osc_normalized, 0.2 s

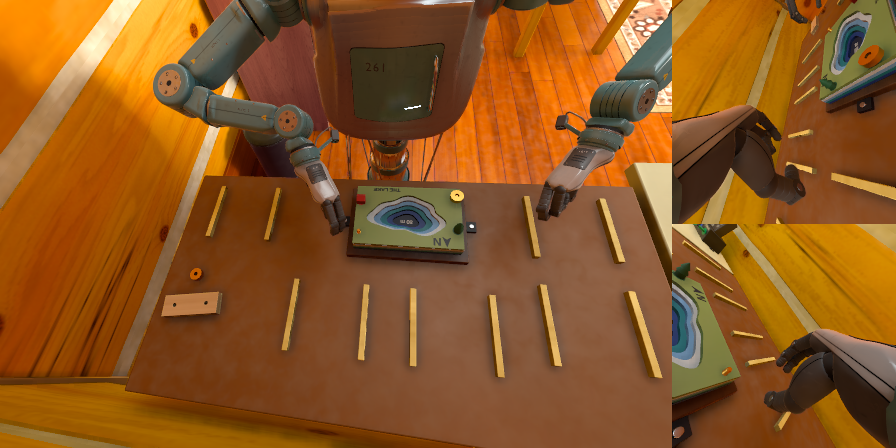R 448 -126 132, 39 7 -92, 79 48 37, 41, tips 15 19 124, 24 74 125, 7 75 126. L 416 328 139, 45 10 -89, -65 72 -24, 28, tips 16 -17 107, 16 -76 107, 6 -43 74. Base. Camera 745 -11 722, -44 -16 -89, -11 99 -12

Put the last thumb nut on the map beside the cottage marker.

[0.096, -0.277, 0.003, 0.013, -0.017, -0.033, 0.14, 0.000, 0.000, 0.000, 0.000, 0.000, 0.000, 0.000, 0.000, 0.000, 0.000, 0.000, 0.000, 0.000, 0.000, 0.000, 0.42, 0.000, 0.000, 0.000, 0.000, 0.000, 0.000, 0.000, 0.000, 0.000, 0.000, 0.000, 0.000]
